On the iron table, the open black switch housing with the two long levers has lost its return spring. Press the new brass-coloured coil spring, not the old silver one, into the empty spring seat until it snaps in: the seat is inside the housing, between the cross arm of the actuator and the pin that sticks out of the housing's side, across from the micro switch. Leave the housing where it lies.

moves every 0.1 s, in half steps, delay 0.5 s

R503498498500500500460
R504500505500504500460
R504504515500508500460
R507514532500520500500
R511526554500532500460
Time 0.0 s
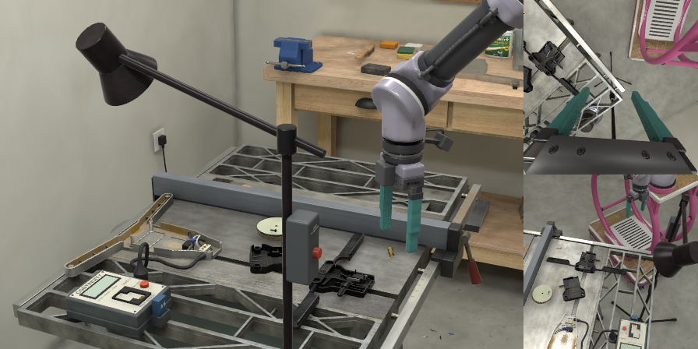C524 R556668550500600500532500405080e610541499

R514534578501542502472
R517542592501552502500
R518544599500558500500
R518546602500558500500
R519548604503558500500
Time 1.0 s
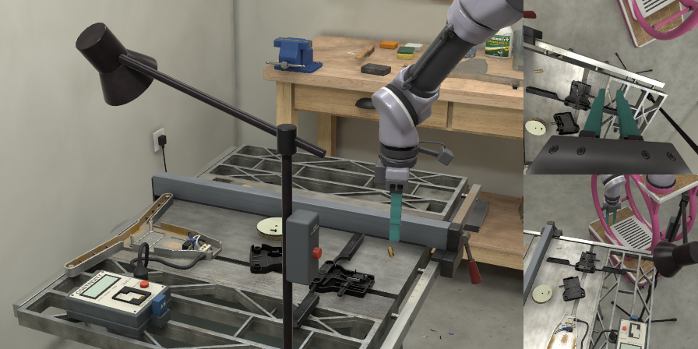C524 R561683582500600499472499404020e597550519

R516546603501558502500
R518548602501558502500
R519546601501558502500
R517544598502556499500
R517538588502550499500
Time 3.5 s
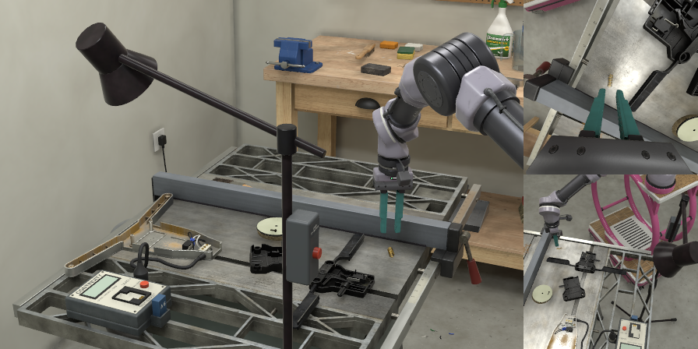C524 R571713647500600500400500500020e580599564

R506534485
R504536489
R504532495
R503522498
R502512499
R502504499
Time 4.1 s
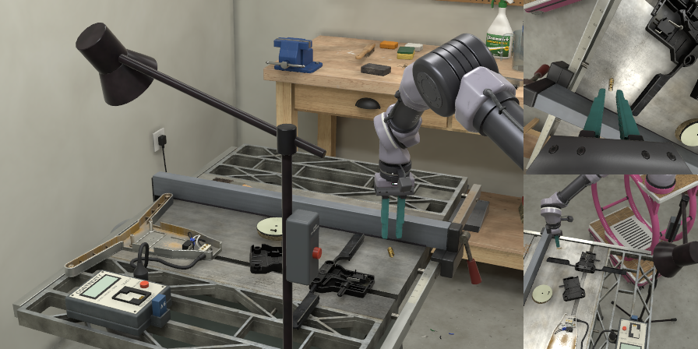C524 R572717646500600500400500501020e579600564

hold
hold
hold
R502498499
R502502499
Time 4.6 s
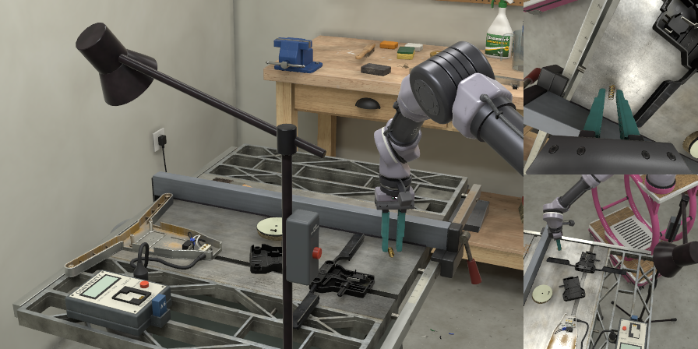C524 R572724645500600500400500501020e579603566

R502506499
R502508499
R502506499
R503506498
R502506499
R502508499
R502498499
hold
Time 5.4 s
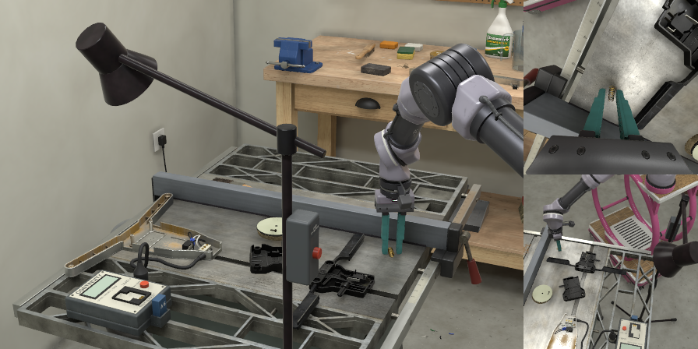C524 R572726645500600500400500501020e579604566

hold
hold
hold
hold
R502494499
R500492500500500500480
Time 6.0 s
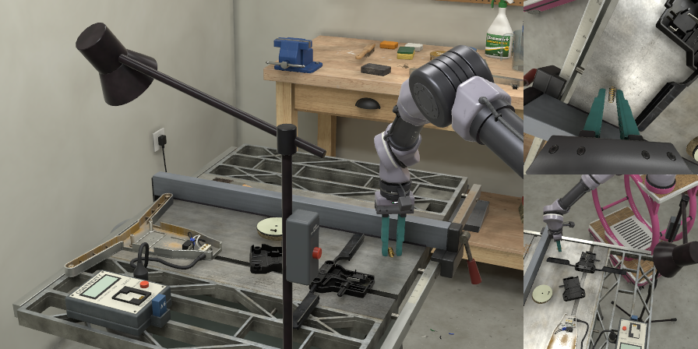C524 R572727645500600500400500501020e579605567

R500492500
hold
hold
hold
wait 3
R502486499
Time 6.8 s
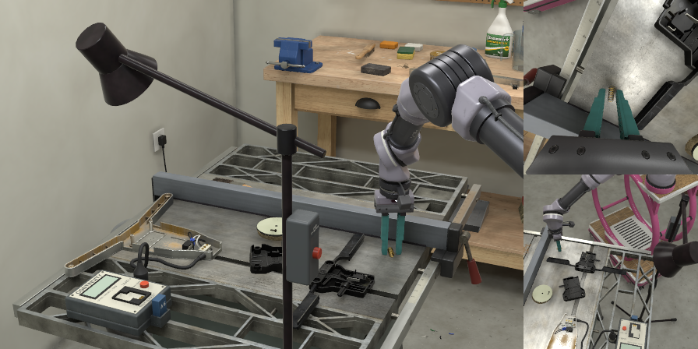C524 R572726645500600500400500501011e579605566

R500472497500496500500
R496452491500488500500
R487440482498480501500
R467450463496462498500
R446474443492442493500
R433492428491430492500
R430496425490428493500
R428496422490430493500
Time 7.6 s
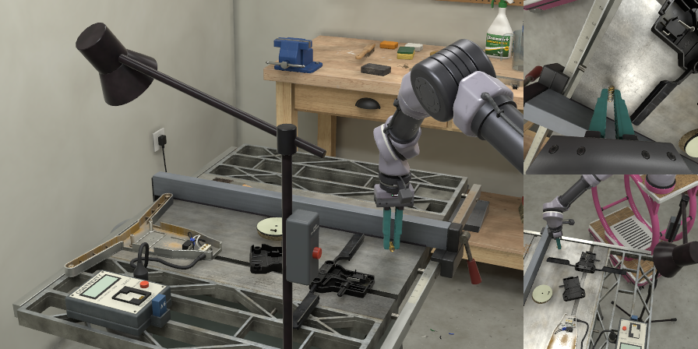C524 R571721644500600500400500497011e579601565

R429496423490430493500
R431498426490432493500
R439502433491438494500
R453508448495456496500
R467514463496478498500
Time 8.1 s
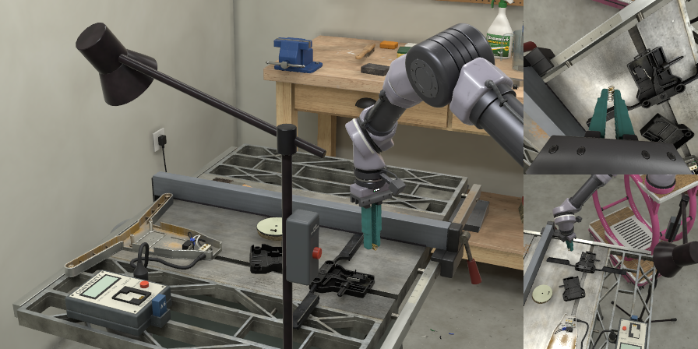C524 R557714630506600495415503447011e574593557

R480516477497492500500
R490512487
R499504496501500502500
R502500499
hold
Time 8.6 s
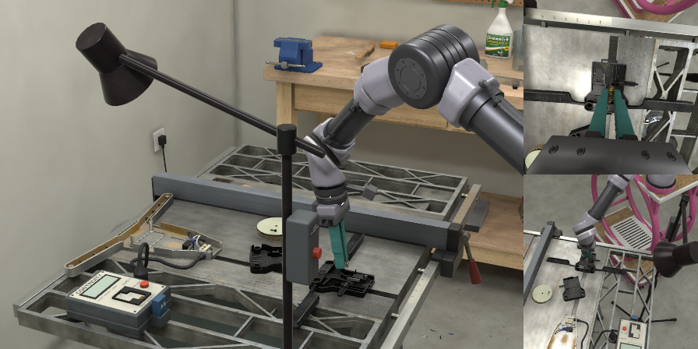C524 R540715612515599493457501410011e566592549

hold
R502496499
hold
hold
R502504499
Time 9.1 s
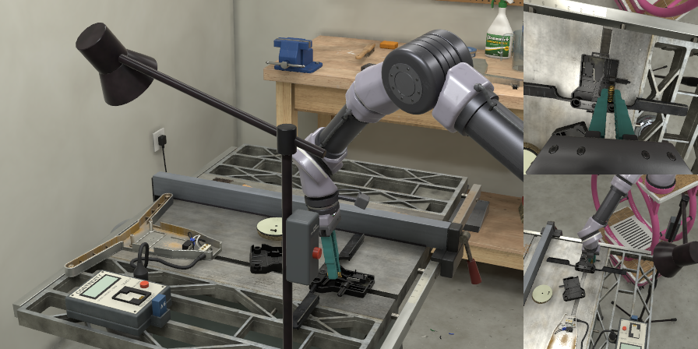C524 R536718609516599493461500408011e564593548

R503512498
R504516499
R504514499
R502508499
R500504500
R498502501501498502500
R500500500504498505500
R499498498504500509500
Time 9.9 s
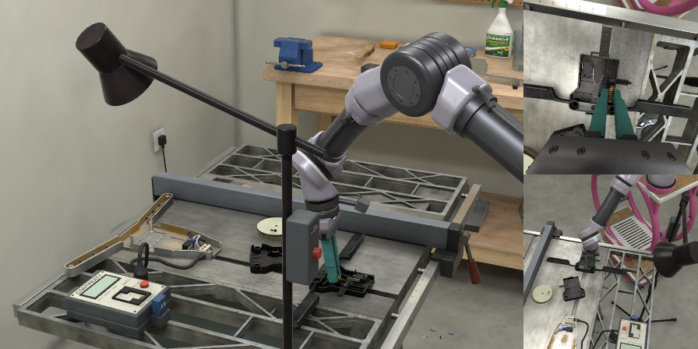C524 R536721609516599493461500408011e564595549

R500498500505500514500
R500498500506500518500
R500498500507500520500
R502498499
R502496499504500505500
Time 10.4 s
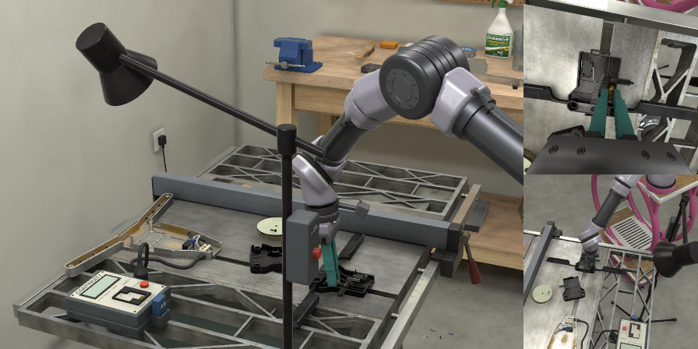C524 R536723609513599495462500408011e564594549

hold
hold
hold
R502498499499500498510
R502498499500500500505
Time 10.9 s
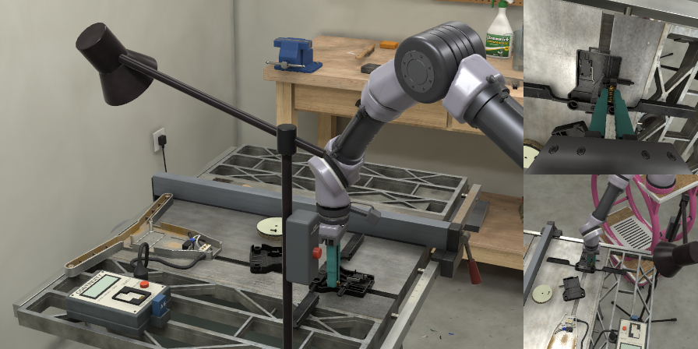C524 R536723609501600499462500408011e569590550

hold
hold
hold
hold
hold
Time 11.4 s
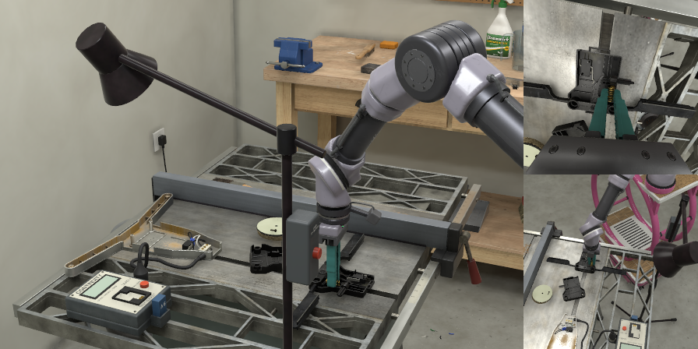C524 R535723609501600500462500408011e569590550

hold
R506492498
R508488497500500503484
R505488496
R503494498500500500500
hold
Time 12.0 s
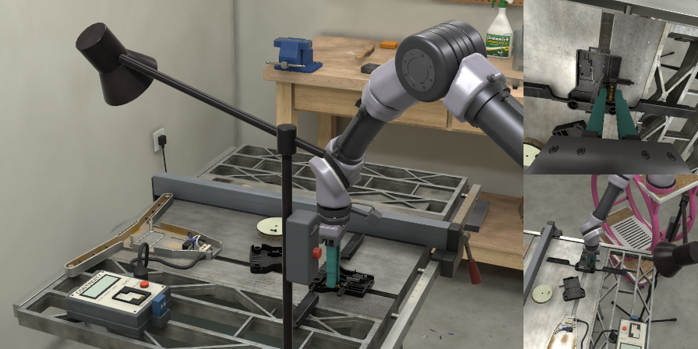C524 R535723609501600500461500408016e570590550

hold
hold
R502498499
R502502499
R502506499
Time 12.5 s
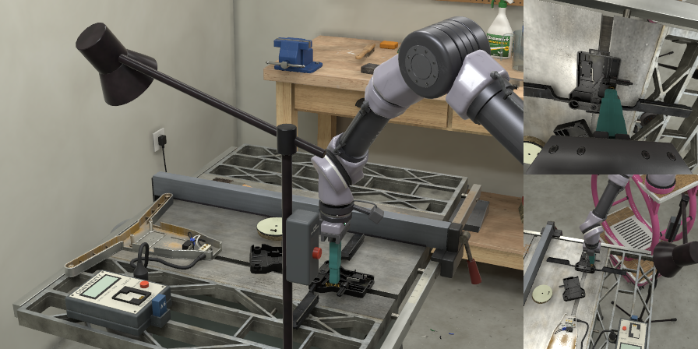C524 R536722609500600500461500408000e571588550

R502506499
R502506499
R502510499
R502514499
R502516499
R502520499
R502524499
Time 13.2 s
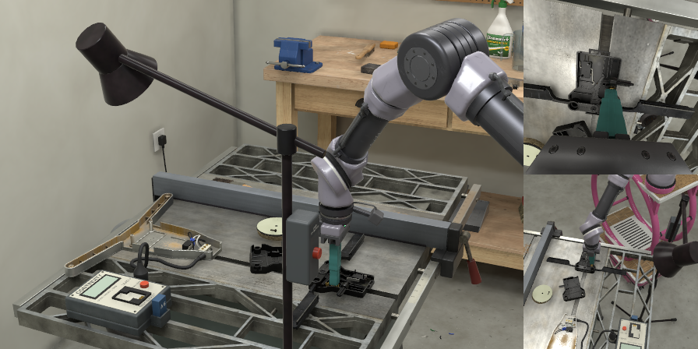C524 R536723609500600500461500408000e570589550

R502498499
hold
hold
hold
hold
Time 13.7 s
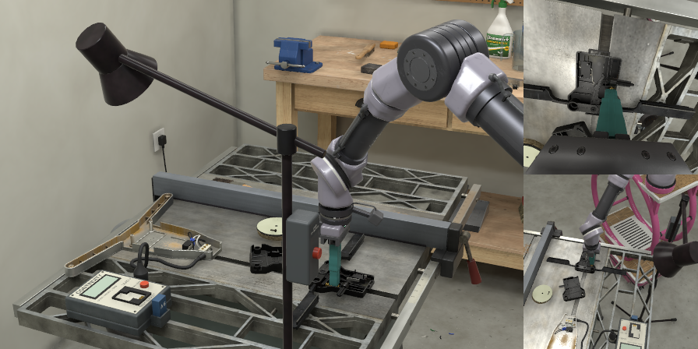C524 R536723609500600500461500408000e570590551

hold
R503490498
R502480496500500500540
R502460499500500500540
R502442499500500500540
R503434498500500500540
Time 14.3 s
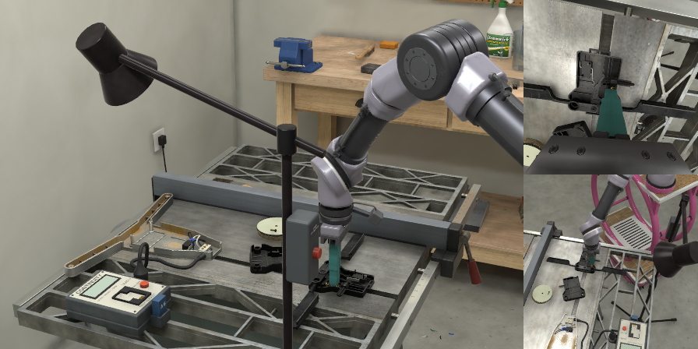C524 R536723609500600500461500408000e570589551

R502438496500500500540
R502454499500500500514
R503470500
R503486500
hold
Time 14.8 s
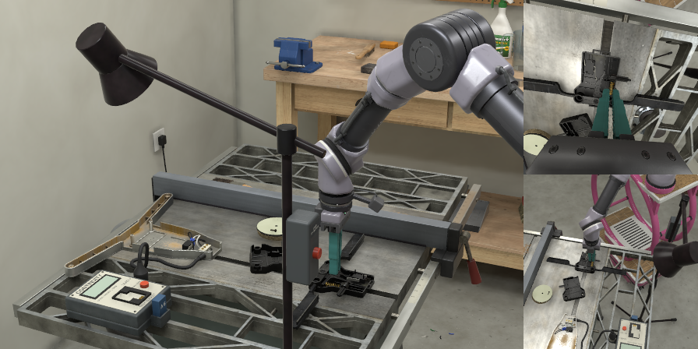C524 R536714609500600500462500408021e572585548

hold
hold
hold
hold
hold
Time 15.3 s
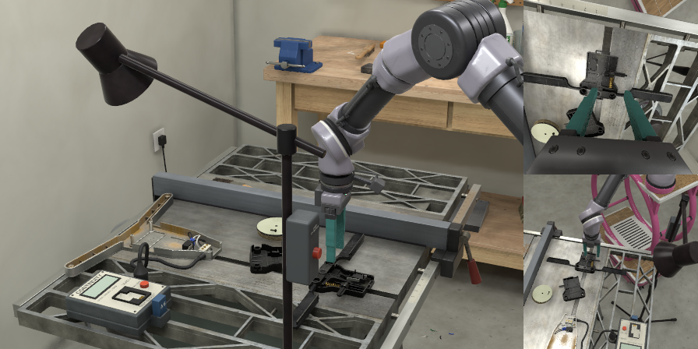C524 R536706609500600500462500408050e574579545

hold
hold
hold
hold
hold
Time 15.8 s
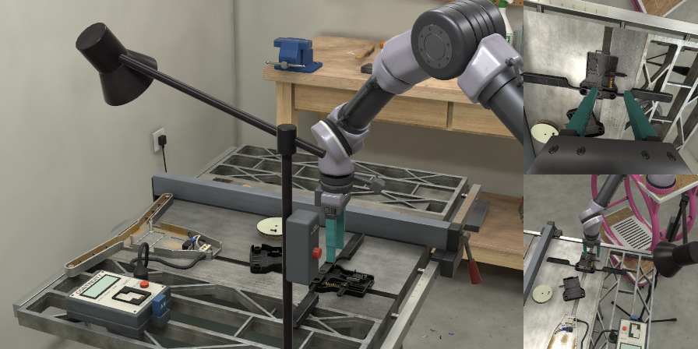C524 R536706609500600500462500408050e574579545

hold
hold
hold
hold
hold
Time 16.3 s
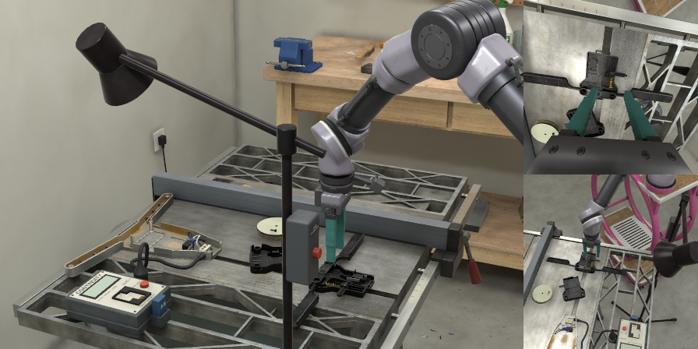C524 R536706609500600500462500408050e574579545

done
